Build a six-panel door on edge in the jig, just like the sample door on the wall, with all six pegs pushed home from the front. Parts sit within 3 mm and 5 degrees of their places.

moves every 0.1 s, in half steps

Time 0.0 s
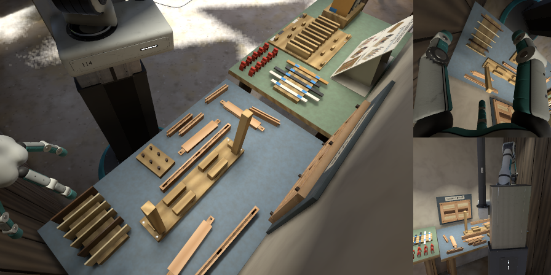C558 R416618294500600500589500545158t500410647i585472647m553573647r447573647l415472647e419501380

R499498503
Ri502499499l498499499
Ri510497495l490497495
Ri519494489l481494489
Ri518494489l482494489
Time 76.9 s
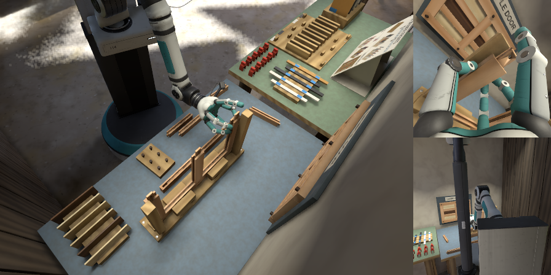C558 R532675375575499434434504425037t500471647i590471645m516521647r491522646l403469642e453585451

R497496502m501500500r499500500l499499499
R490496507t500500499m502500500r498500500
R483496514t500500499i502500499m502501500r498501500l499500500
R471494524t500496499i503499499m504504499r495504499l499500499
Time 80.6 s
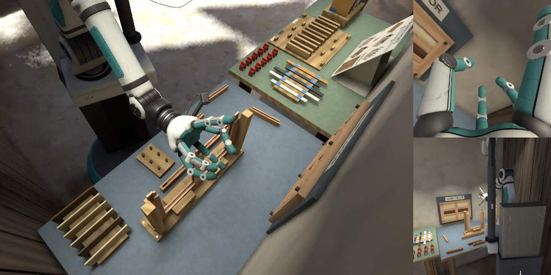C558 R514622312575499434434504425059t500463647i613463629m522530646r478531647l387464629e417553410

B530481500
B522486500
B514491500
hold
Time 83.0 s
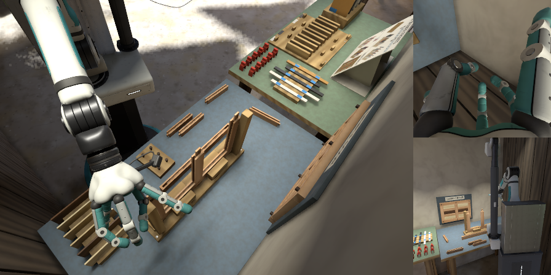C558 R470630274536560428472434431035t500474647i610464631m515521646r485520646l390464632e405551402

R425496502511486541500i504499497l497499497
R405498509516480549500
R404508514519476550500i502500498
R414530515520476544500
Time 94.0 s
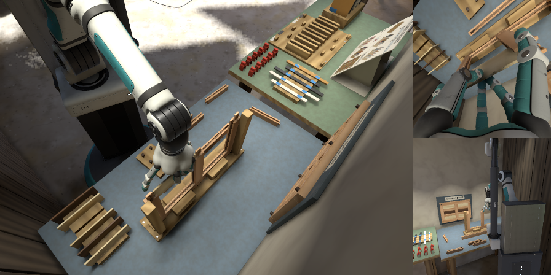C558 R486662321498600499576500435004t500491647i589471645m506508647r493508647l411471645e423557391

R497590502
R497592502
R497592499
R497592502
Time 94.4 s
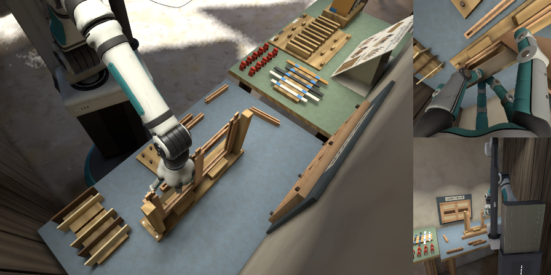C558 R486680321498600499576500435004t500491647i589471645m506508647r493508647l411471645e428562385

R497588502
R497582502
R497566499
R497546499
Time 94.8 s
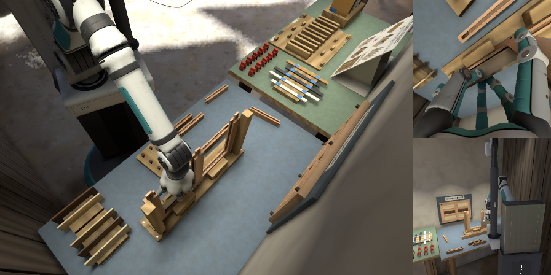C558 R486699321498600499576500435004t500491647i589471645m506508647r493508647l411471645e434568378

R498528501
R497516502
hold
hold
hold
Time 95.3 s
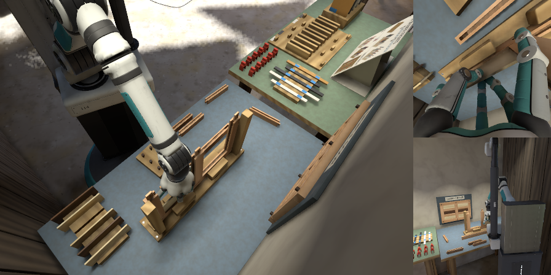C558 R486702322499600498576500435004t500491647i589471645m506508647r493508647l411471645e436569377

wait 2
Rt500507496m497495497r503494496
Rt500501500m500499500r500499500
R498496501t500499500m500501500r500501500
Rm500501500
R498486501t500499499m501501499r499500499
R497472499r499500499
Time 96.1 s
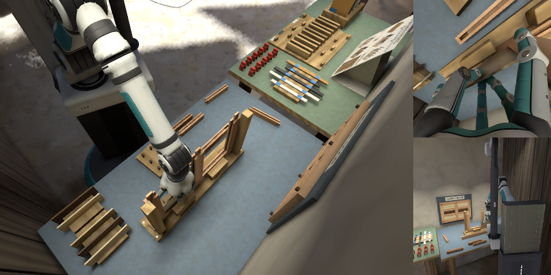C558 R486701322499600498576500435008t500489647i589471645m507510647r492510647l411471645e435569377

R497446499t500495499i502499499m503503499r497503499l498499499
R499426498t500491500i512496493m505506500r496507500l488496493
R498406501t500489500i516495491m506508500r494509500l487496492
R498396501t500489500i516495490m506509500r494509500l487496492
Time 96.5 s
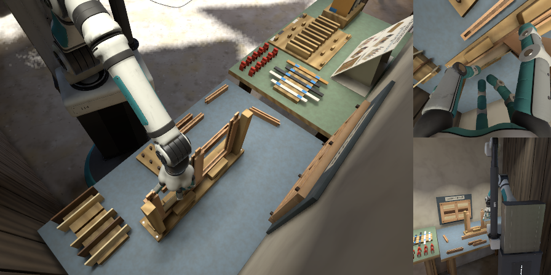C558 R486690321499600498576500435018t500483647i595469642m510514646r490513646l405469642e430564383

R498390501t500493500i512496491r496506500l489496492
R498390501i508497493l491497494
R498390501i506498495l493497494
R493394500l495498495
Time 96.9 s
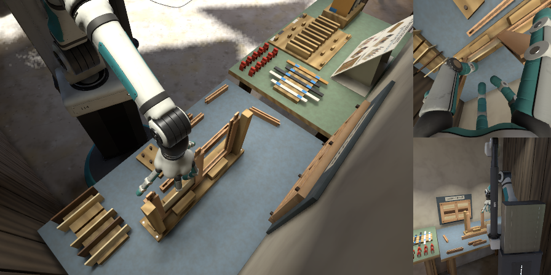C558 R486664322499600498576500435036t500474647i611464631m515521646r485521646l390464632e423558390

R482410495
R464430490l496499496
R441458484l496499496
R422482480
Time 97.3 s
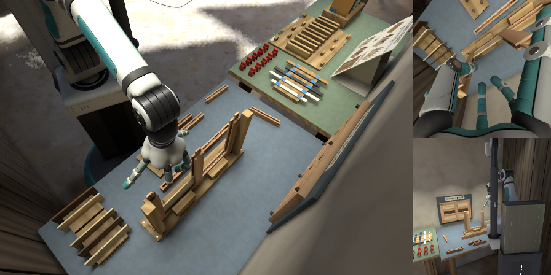C558 R479649320499600498576500435036t500474647i612463629m515521646r485521646l391464633e417554395

R406506479502500499500
R401522478
R404536475
R412544472
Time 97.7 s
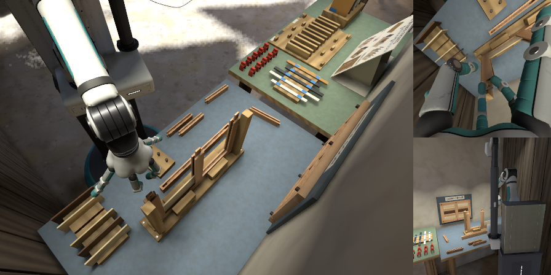C558 R462652316500600499576500435036t500474647i612463630m515521646r485521646l391465633e410553396

R417554469
R417562466
R418566468500502500500
R417568474
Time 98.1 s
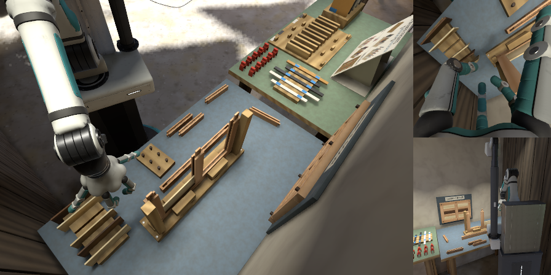C558 R442666308500600500575500434036t500474647i612463630m515521646r485521646l391465633e408554391

R416566479
R415566485
R414564490
R413564496
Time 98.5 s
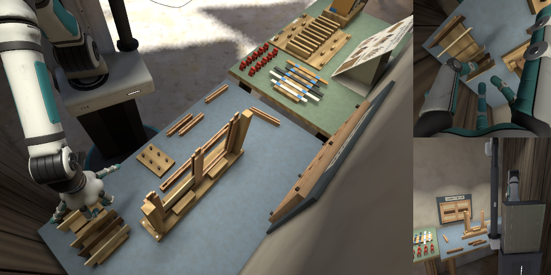C558 R424680304500600500575500434036t500474647i612463630m515521646r485521646l391465633e405556383

R413564500
R414562505
R422556509
R433546511
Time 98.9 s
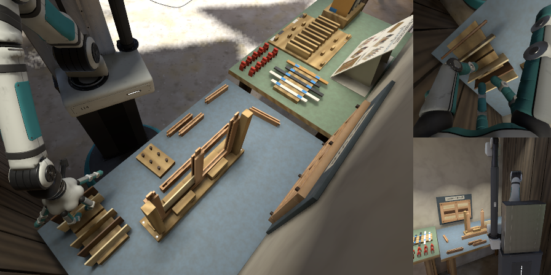C558 R408692305500600500575500434036t500474647i612463630m515521646r485521646l391465633e400559377

R452532511
R470518508
R486508504500502500500
R495502503
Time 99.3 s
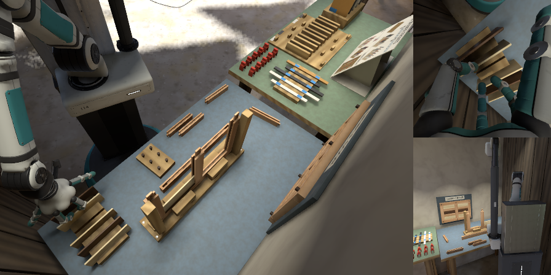C558 R399699306500600500575500434036t500474647i612463630m515521646r485521646l391465633e398560374

hold
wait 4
R501498502
hold
hold
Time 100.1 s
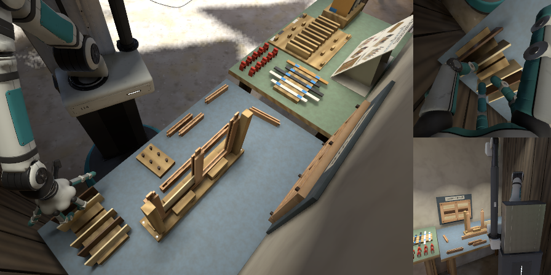C558 R400699306500600500575500434036t500474647i612463630m515521646r485521646l391465633e398560374

hold
R499514503t500503500m499498500r502498500
R501530504t500505500m498497500r503496500
R501544504t500505500
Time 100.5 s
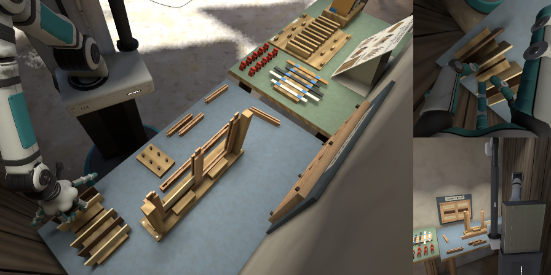C558 R400703307500600500575500434031t500477647i612463630m514519646r486519647l391465633e398562372

R501550504t500505500m498497500r503496500
R499548506t500505500m498497500r503496500
R498540504t500505500m498497500r503496500
R499528503t500505500m498497500r503496500
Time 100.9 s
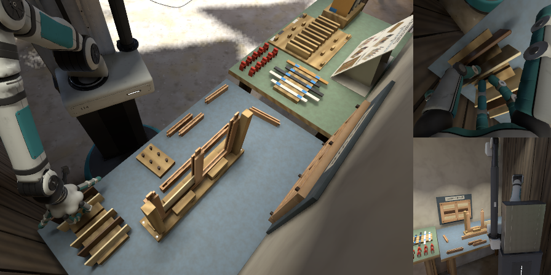C558 R400713307500600500575500434020t500483647i612463630m512516646r490514647l391465633e398566366

R500518500t500505500m497497500r503496500
R498508501t500505500m497497500r503496500
R498502501t500505500m497496500r503495500
Rt500505500m498496500r503495500
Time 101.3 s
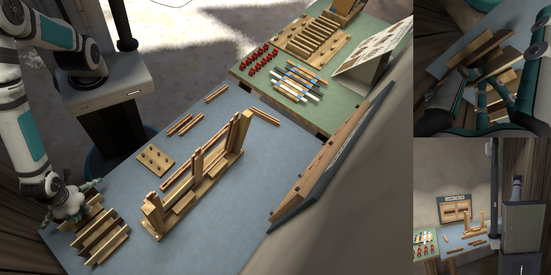C558 R400715307500600500575500434010t500489647i612463630m509513647r493510647l391465633e398568364

Rt500505500m498496500r504495500
Rt500500499m497496500r501499499
R499498503m497496500
R499486503m496495500
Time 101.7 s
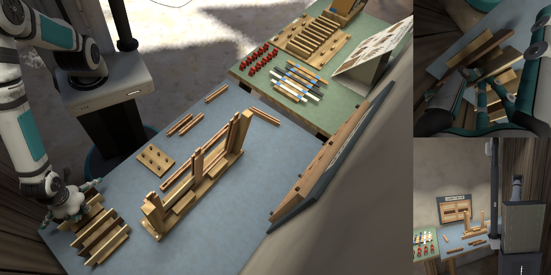C558 R400715307500600500575500434007t500489647i612463630m507509648r493509647l391465633e398568364

R498470501t500501499m498498499r502498499
R498446501t500507497m497496496r504494497l497499497
R499428503t500511494i497501503m494493493r507491494l499500500
R499426503t500514492i494502506m492490492r509489492l503501503
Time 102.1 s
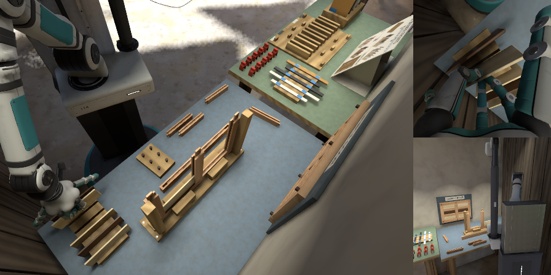C558 R400705307500600499575499433005t500490646i612463630m507508647r494508647l391465633e398562371

R500438500i493502506l505502504
R500464500i493502506l506502505
R500486500i494502505l506502505
Ri494502505l506502504
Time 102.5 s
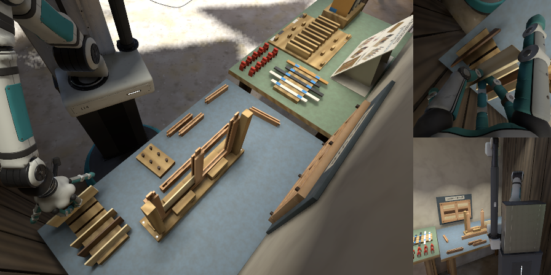C558 R400697307500600500575500433004t500491646i604466637m506508646r494508647l397467638e398559377

R498498501l503501502
R499498503m493491493l502501501
R509492499l503501502
R522484497
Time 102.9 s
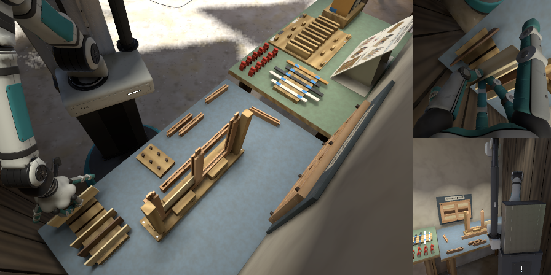C558 R401696307500600500575500433004t500491646i600467640m506508646r494508647l401468641e398559377

R544472497501498502500l504501502
R563460497
R581450499
R592444501l503501501
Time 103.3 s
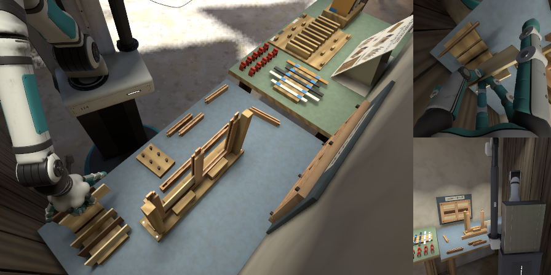C558 R413689306499600500575501434004t500491646i600467640m506508646r494508647l405469643e403558381

R597440508t500512493l504501502
R594438511
R593438520m493492494l504501502
R592438525500498500500
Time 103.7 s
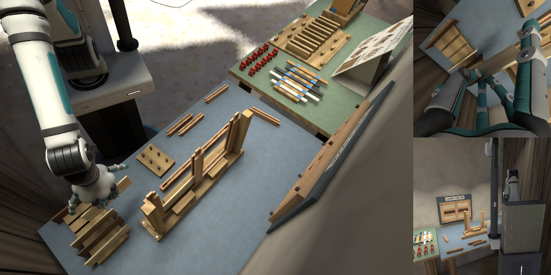C558 R437674309499600500575501434004t500491646i600467640m506508646r494508647l410471645e408555387

R589438532
R587438536
R583438541
R581436545
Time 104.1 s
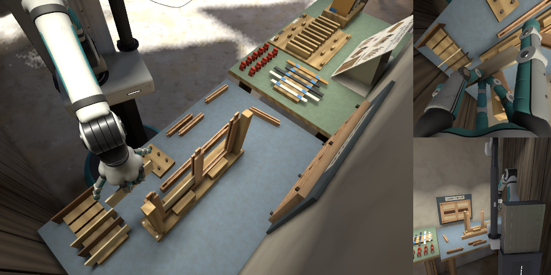C558 R455661317498600500576501435004t500491646i600467640m506508646r494508647l411471645e410553395

R578436551500500500500r509489492
R576434555
R570436561
R567436564
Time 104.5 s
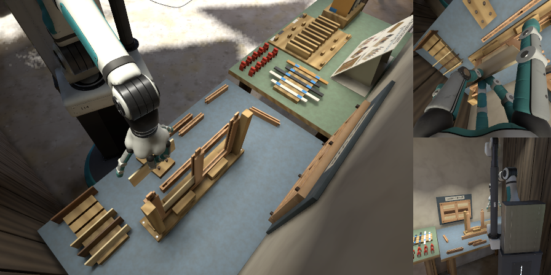C558 R472648329498600499576501435004t500491646i600467640m506508646r494508647l411471645e411552401

R565440565501500502500
R567444564
R575458558500500500500
R583470552
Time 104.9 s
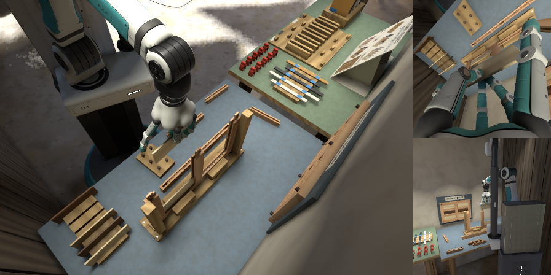C558 R488638341496600498576502435004t500491646i600467640m506508646r494508647l411471645e412551405

R591484550498500501500
R597492548
R594500550497500499500
R586506549
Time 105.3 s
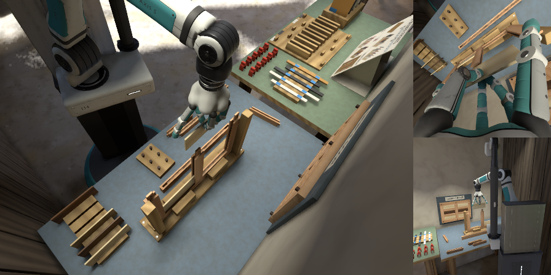C558 R508637351495600496575501434004t500491646i600467640m506508646r494508647l411471645e423554403

R565512543
R544514533499500498500
R522514519
R508510509
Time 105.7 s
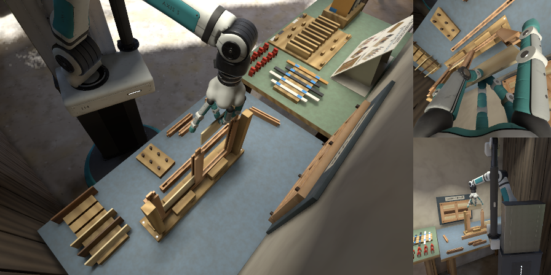C558 R517640357495600496575501434004t500491646i600467640m507508646r494508647l411471645e430557403

R499506503
hold
Rm493493494r509489491
hold
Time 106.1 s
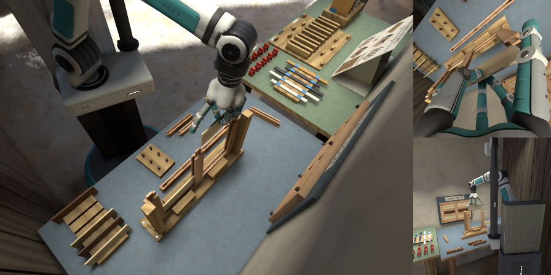C558 R518641357496600496575500434004t500491646i600467640m507508646r494508647l411471645e430557403

hold
hold
hold
R496496501
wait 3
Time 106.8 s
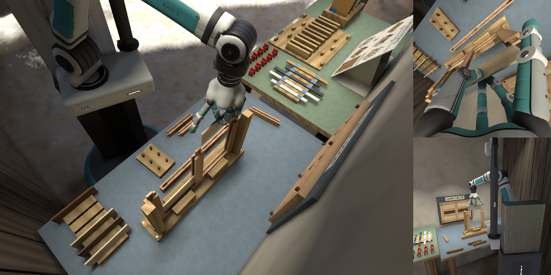C558 R517640357496600496575500434004t500491646i600467640m507508646r494508647l411471645e430557403

R496514501500502500500
R494530502
R494536502
R496532501
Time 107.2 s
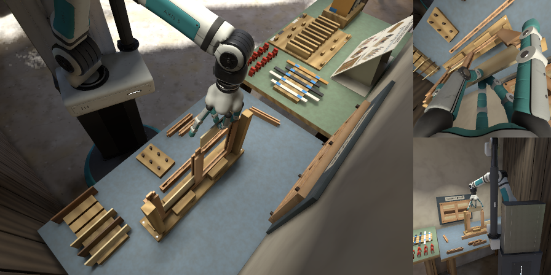C558 R517647357496600496575501434004t500491646i600467640m507508646r494508647l411471645e430557402

R499526498
R502520496
R502514499
R498510501
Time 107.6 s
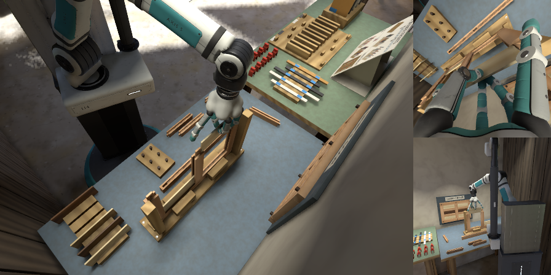C558 R518651357496600496575501434004t500491646i600467640m507508646r494508647l411471645e432558401

hold
Rt501512493m493493495r510488491
hold
hold
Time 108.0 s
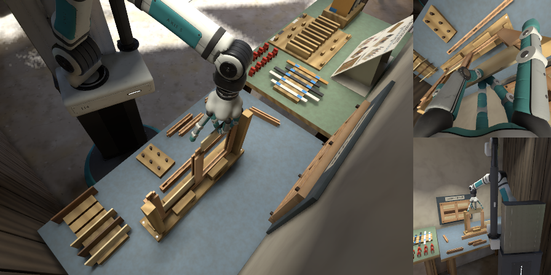C558 R518652357496600496575501434004t500491646i600467640m507508646r494508647l411471645e432558401

hold
R496514501
R496534501
R497556502t501511493m492493494
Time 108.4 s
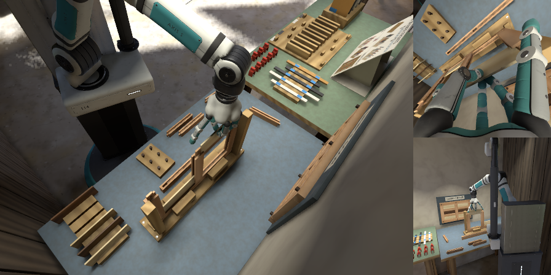C558 R517657357496600496575501434004t500491646i600467640m507508646r494508647l411471645e433559401

R498570501
R498578501
R496578501
R497578502
